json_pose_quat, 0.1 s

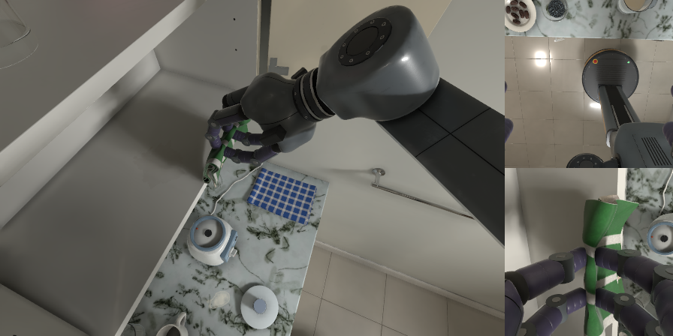R 711 -486 1521, 69 0 -72, -72 0 -69, 1, tips 22 -7 176, 22 13 175, -22 11 174, -22 -9 175. L 377 235 1616, 0 0 -100, 0 -100 0, 151, tips 22 88 176, 22 -88 176, -22 -88 176, -22 88 176. Camera 566 -247 1852, 20 -50 -85, -93 -38 0
{"right": {"position": [0.711, -0.486, 1.521], "rotation": [0.264, -0.657, 0.655, -0.264], "gripper": 0.001, "thumb": [0.022, -0.007, 0.176], "index": [0.022, 0.013, 0.175], "middle": [-0.022, 0.011, 0.174], "ring": [-0.022, -0.009, 0.175]}, "left": {"position": [0.377, 0.235, 1.616], "rotation": [0.001, 1.000, 0.000, 0.000], "gripper": 0.151, "thumb": [0.022, 0.088, 0.176], "index": [0.022, -0.088, 0.176], "middle": [-0.022, -0.088, 0.176], "ring": [-0.022, 0.088, 0.176]}}

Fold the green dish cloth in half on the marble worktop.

{"right": {"position": [0.680, -0.513, 1.510], "rotation": [0.238, -0.667, 0.665, -0.238], "gripper": 0.000, "thumb": [0.022, 0.024, 0.156], "index": [0.022, -0.029, 0.149], "middle": [-0.022, -0.029, 0.150], "ring": [-0.022, 0.031, 0.149]}, "left": {"position": [0.379, 0.234, 1.616]}}
